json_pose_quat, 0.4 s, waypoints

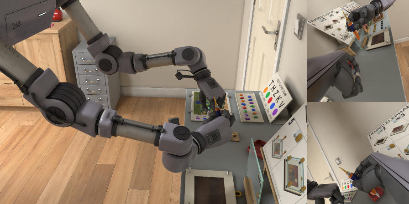R 640 73 192, -1 98 -19, 91 8 40, 8, tips 15 34 124, 21 58 125, 5 57 125, -12 43 56, -28 40 51. L 597 222 96, 7 -5 -100, -74 67 -9, 2, tips 15 -33 108, 22 -57 109, 5 -44 65, -12 -41 57, -27 -38 53. Base. Camera 703 -782 712, -27 83 -49, 96 29 -3
{"right": {"position": [0.640, 0.073, 0.192], "rotation": [0.349, -0.420, -0.648, -0.531], "gripper": 0.008, "thumb": [0.015, 0.034, 0.124], "index": [0.021, 0.058, 0.125], "middle": [0.005, 0.057, 0.125], "ring": [-0.012, 0.043, 0.056], "little": [-0.028, 0.040, 0.051]}, "left": {"position": [0.597, 0.222, 0.096], "rotation": [0.023, -0.405, 0.913, -0.038], "gripper": 0.002, "thumb": [0.015, -0.033, 0.108], "index": [0.022, -0.057, 0.109], "middle": [0.005, -0.044, 0.065], "ring": [-0.012, -0.041, 0.057], "little": [-0.027, -0.038, 0.053]}, "base": [0.000, 0.000, 0.000]}

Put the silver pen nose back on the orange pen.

{"right": {"position": [0.639, 0.073, 0.192], "gripper": 0.000, "thumb": [0.020, 0.069, 0.107], "index": [0.020, 0.042, 0.118], "middle": [0.005, 0.037, 0.113], "ring": [-0.012, 0.042, 0.056], "little": [-0.027, 0.040, 0.051]}, "left": {"position": [0.606, 0.193, 0.196], "rotation": [0.068, -0.350, 0.929, -0.099], "gripper": 0.001, "thumb": [0.016, -0.039, 0.105], "index": [0.022, -0.051, 0.107], "middle": [0.005, -0.045, 0.063], "ring": [-0.012, -0.042, 0.056], "little": [-0.027, -0.039, 0.052]}, "base": [0.001, 0.000, 0.000]}
